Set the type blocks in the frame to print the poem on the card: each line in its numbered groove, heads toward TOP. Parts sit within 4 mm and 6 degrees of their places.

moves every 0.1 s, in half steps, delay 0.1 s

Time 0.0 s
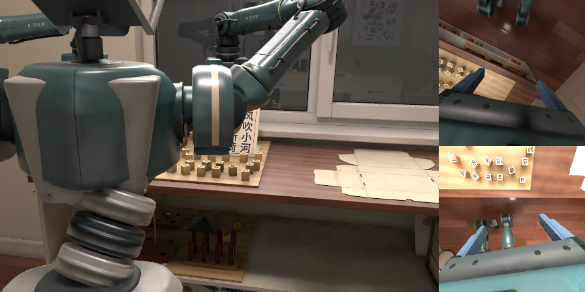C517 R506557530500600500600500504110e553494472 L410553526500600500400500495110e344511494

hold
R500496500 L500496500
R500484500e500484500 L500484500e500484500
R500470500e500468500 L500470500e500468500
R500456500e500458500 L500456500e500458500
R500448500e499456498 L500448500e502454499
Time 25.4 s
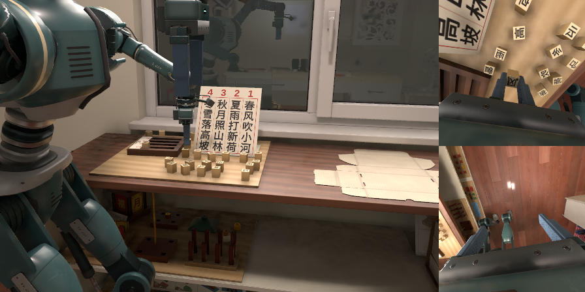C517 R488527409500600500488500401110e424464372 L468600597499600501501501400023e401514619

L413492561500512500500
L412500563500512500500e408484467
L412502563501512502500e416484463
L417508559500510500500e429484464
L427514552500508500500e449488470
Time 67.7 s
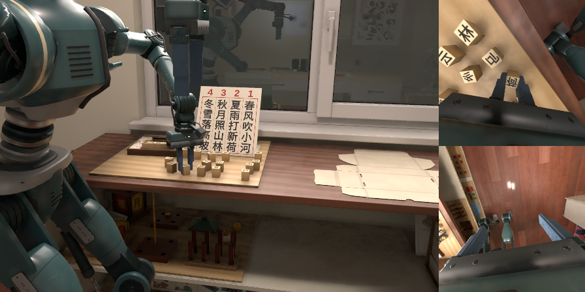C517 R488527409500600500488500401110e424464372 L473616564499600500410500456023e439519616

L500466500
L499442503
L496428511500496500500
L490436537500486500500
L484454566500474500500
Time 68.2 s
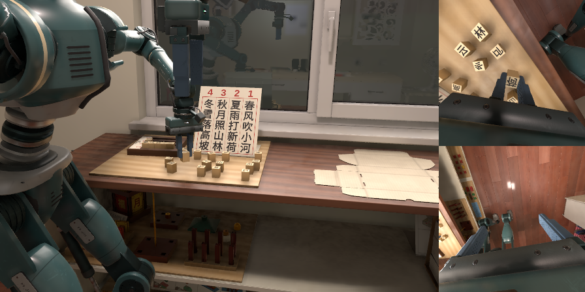C517 R488527409500600500488500401110e424464372 L472603566500600500411500454023e432516618

L477476589501462502500
L474492599503452501500e401486503
L474500604503448501500e409492497
L472500604500448500500e418492488
L472500604500450500500e431492487
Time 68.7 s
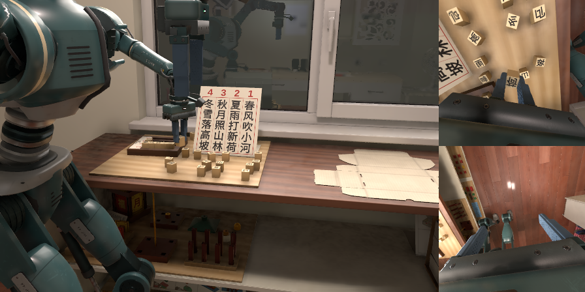C517 R488527409500600500488500401110e424464372 L465599593499600500440499420023e402512619

L472500604503450501500e440492488
L474500604503450501500e453498488
L473502602500450500500e462502489
L475510597500458500500
L479516584502470499500
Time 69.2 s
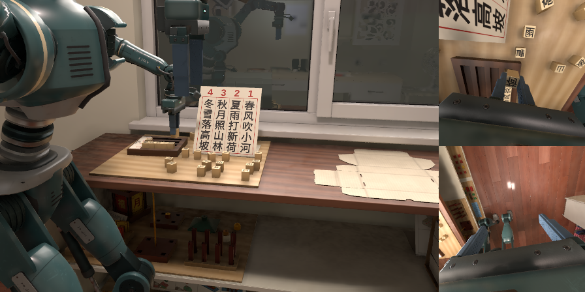C517 R488527409500600500488500401110e424464372 L458599618499600499477499403023e391511616

L487520554503484501500
L494520525
L499512507
hold
hold
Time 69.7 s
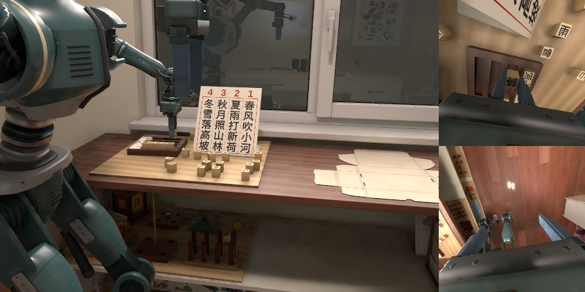C517 R488527409500600500488500401110e424464372 L455603628499600501487500401023e391511616

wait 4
L500508500499500498500
L498516501498500496500
L500520500
L502522499e506510504
L501524497
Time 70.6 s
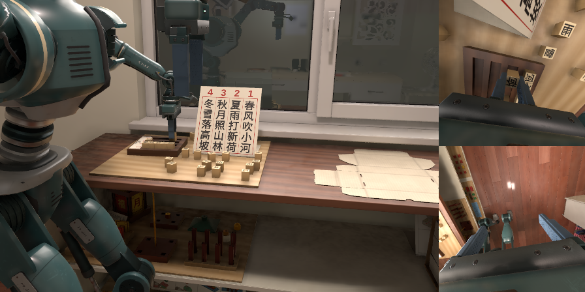C517 R488527409500600500488500401110e424464372 L455607628500600500487500401023e392512617

L500522500
L500520500
L502518499
L502516499
L502514499
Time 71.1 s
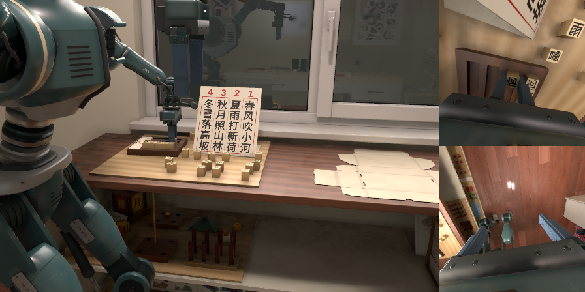C517 R488527409500600500488500401110e424464372 L455613628500600500487500401023e395513618

hold
hold
L500502500500500500510
L500502500500500500507
hold
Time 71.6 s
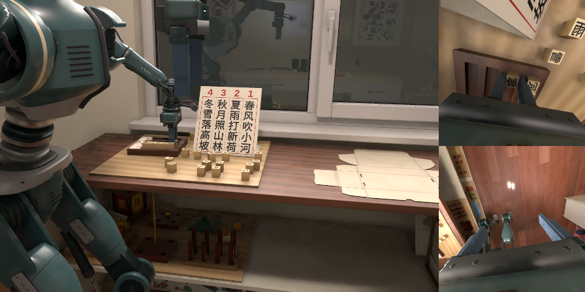C517 R488527409500600500488500401110e424464372 L455614628500600500487500401032e396513618

hold
hold
hold
L500484500
L500468500
L502456495
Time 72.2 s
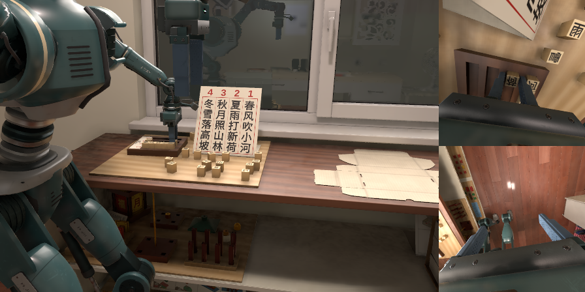C517 R488527409500600500488500401110e424464372 L455611628500600500487500401030e396513618

L512454482e482498495
L530464458e504504500
L551480438500500500503e533506509
L568492432e562506516
L582498439500502500500e581512514
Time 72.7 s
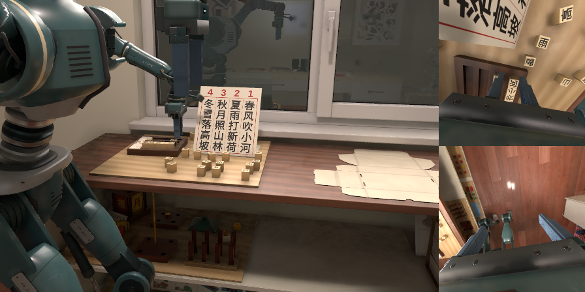C517 R488527409500600500488500401110e424464372 L465603616500600500487500401033e399513618

L592500450
L599500462498502501500
L602500469498502501500
L602500474500502500500
L602502478
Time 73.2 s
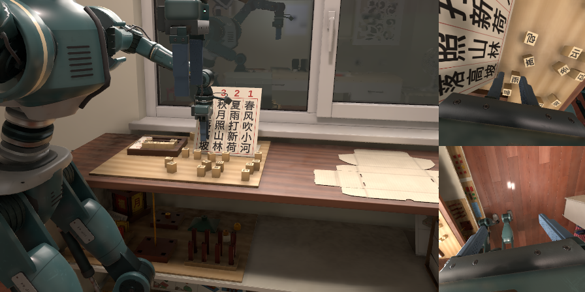C517 R488527409500600500488500401110e424464372 L492603606500600500485500401033e426515620

L601500481500502500500
L603500480
L604500482500502500500
L604502482e600504455
L599506482502502499500
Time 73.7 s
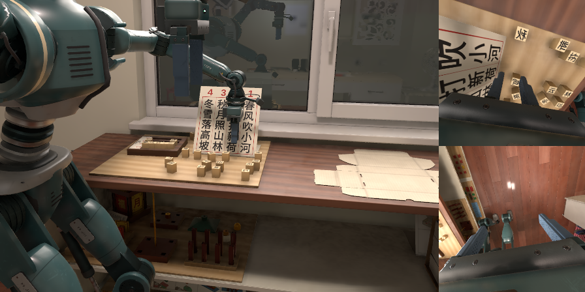C517 R488527409500600500488500401110e424464372 L517603602499600500484499401033e447516613

L592514485
L573526487500502500500
L541526493
L514520498
L501512502
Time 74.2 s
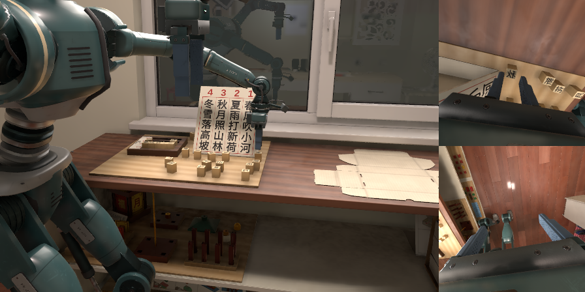C517 R488527409500600500488500401110e423465372 L535608598499600500482500402033e468521600

hold
hold
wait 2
L499508503
L498520501
L498530501
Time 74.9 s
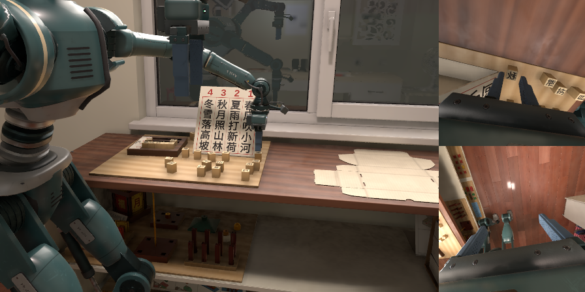C517 R488527409500600500488500401110e423465372 L535609599499600500482500402033e468522599

L498532501
L498526501
L499518498
hold
L500502500
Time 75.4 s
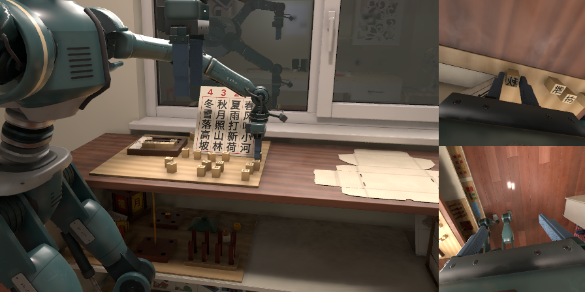C517 R488527409500600500488500401110e423465372 L534616599499600500482500402033e469525598

L501500502500498500467
hold
L500500500500500500500
hold
hold
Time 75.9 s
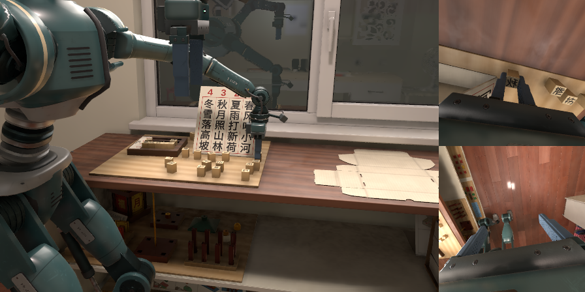C517 R488527409500600500488500401110e423465372 L535616599499600500483500401023e469525598

hold
L500484500
L498466501
L496440502
L490426502500496500500
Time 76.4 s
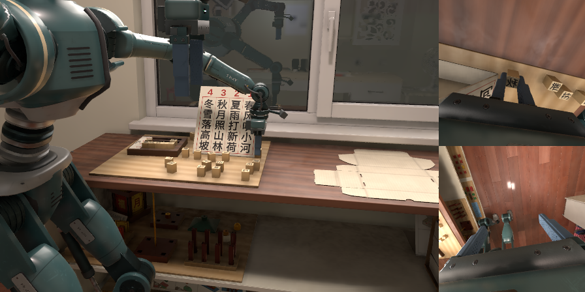C517 R488527409500600500488500401110e423465372 L534611599499600500483500401023e468523599

L462432508500480500500
L430450516501460502500
L407470522501436502500
L399484523498416501500
L396492522498404501500
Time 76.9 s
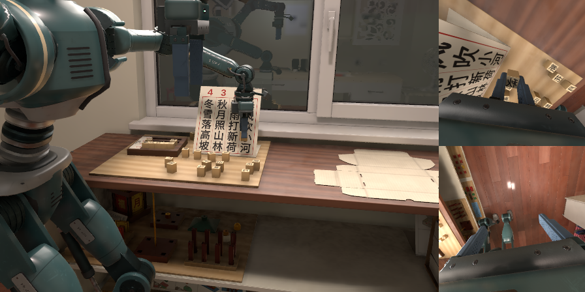C517 R488527409500600500488500401110e423465372 L516597603500600500527500404023e447515614

L398492522501402502500
L400494525501402502500
L399496530499400503500
L399496534499400503500
L400498536501402502500
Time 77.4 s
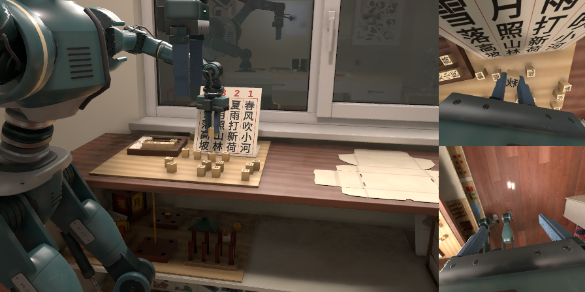C517 R488527409500600500488500401110e423465372 L489596610499600499593501462023e419515620

Re502500499 L403500539501402502500e395504496
L406500544500400500500e398508489
L409502545500400500500e402506482
L408506550501402502500e411502478
L410506554501402502500e416502474
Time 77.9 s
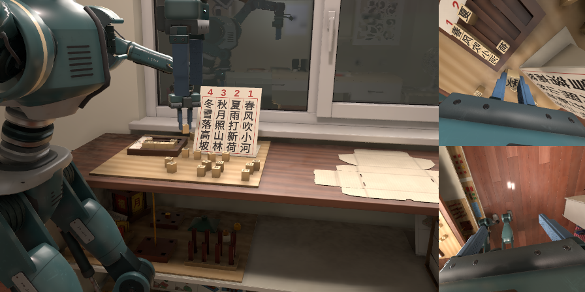C517 R488527409500600500488500401110e424464372 L463596621500600499586501550023e393516617

L412506557500402500500e423502471
L412506559500404500500e431502469
L412510559501410502500e438502469
L417516555501432502500
L427522548500456500500
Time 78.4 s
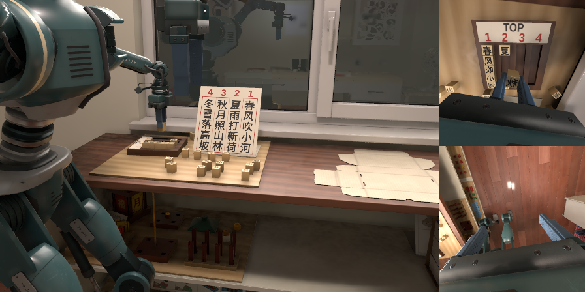C517 R488527409500600500488500401110e424464372 L439599636500600500523500597023e375517609

L453524532500478500500
L478524514501492502500
L497514503
hold
L500500500
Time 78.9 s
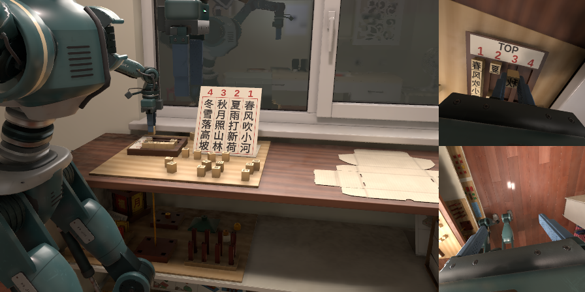C517 R488527409500600500488500401110e424464372 L433603641499600500513500599023e373517608

hold
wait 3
L500508500
L500516500501500497500e499514498
L500522500
L500524500
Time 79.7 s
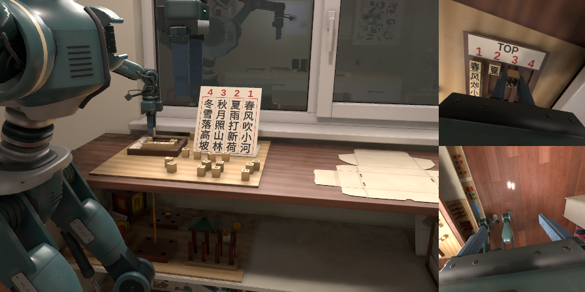C517 R488527409500600500488500401110e424464372 L433606641500600500513500599023e373519607

L500524500
L500522500
L500518500
L500516500
L498516501
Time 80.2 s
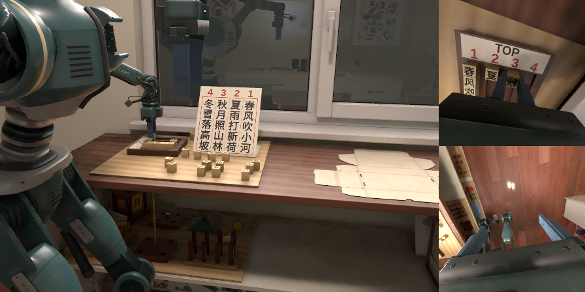C517 R488527409500600500488500401110e424464372 L433611641500600500513500599023e375520608

L498514501
hold
hold
L500502500500500500510
L500502500500500500507
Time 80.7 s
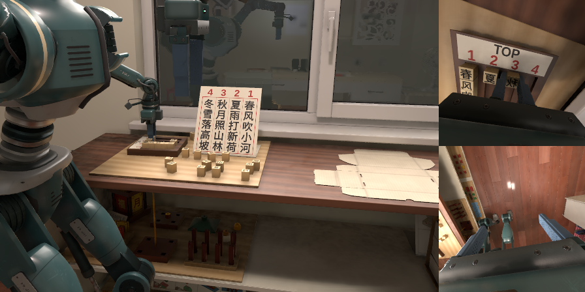C517 R488527409500600500488500401110e424464372 L432614641500600500513500599027e375521609

hold
hold
hold
hold
L500484500
L499466498e489492494
